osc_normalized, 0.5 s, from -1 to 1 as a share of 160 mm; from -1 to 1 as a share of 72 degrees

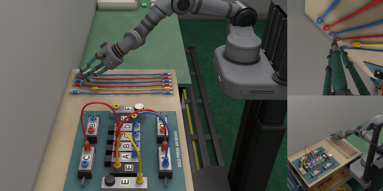R 723 -38 47, 78 5 -62, -62 -3 -79, 28. Base. Camera 453 1197 853, 0 -81 -59, -100 0 1

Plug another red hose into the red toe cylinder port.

[0.092, -0.006, -0.137, -0.003, -0.001, -0.066, 0.56, 0.000, 0.000, 0.000]
